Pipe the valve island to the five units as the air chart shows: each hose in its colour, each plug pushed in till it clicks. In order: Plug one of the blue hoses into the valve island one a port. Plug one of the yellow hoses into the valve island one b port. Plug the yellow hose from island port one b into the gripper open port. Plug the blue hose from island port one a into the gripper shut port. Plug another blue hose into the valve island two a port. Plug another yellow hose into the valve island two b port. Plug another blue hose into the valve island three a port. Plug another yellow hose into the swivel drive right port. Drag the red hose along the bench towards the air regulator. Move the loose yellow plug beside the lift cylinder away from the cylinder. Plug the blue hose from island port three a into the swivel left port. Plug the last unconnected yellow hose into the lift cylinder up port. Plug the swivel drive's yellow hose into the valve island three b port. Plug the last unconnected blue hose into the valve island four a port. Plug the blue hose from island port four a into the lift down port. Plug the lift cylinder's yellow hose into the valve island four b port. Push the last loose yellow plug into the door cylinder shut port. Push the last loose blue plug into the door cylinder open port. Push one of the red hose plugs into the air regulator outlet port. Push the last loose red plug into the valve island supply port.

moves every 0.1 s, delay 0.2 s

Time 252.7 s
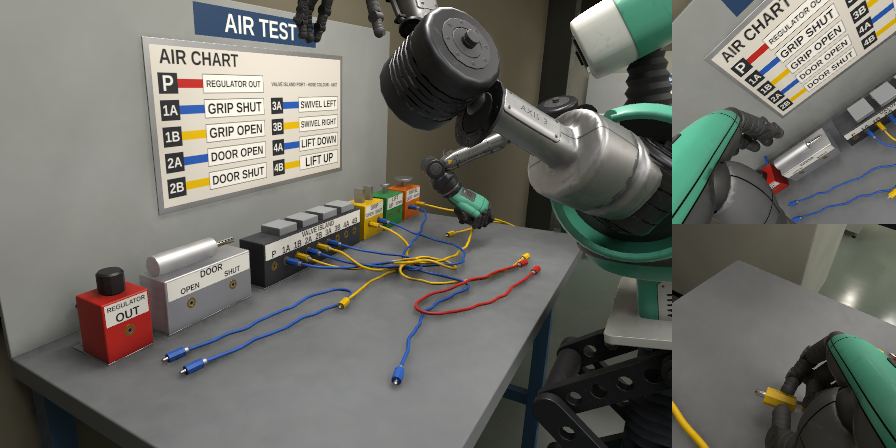C516 R591592572517590540591500459001t518534606i519557608m507545563r490541557l478541551e634519560 L499481450501600499583499445096t515512623i521394624m504394625r487393622l472396602e522496382

R483490507500481500500
R484494508500480500500
R484497508500480500500
R484498508500481501500e496494498
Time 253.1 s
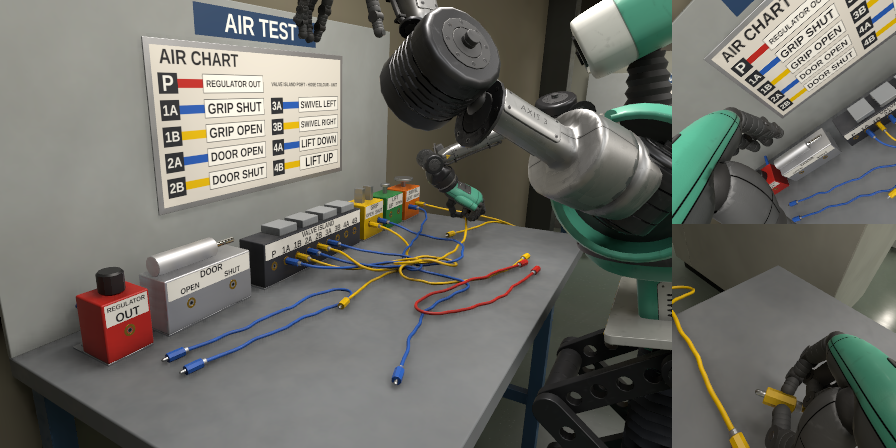C516 R584588575507590542598500482002t518534606i519557608m507545562r490542556l478542551e632517559 L499481449501600499583499445096t515512623i521394624m504394625r487393622l472396602e522496382

R484499508501481501500e497494498
R484499508501481500500e499493498
R484499508500480500500
R484499508500480501500
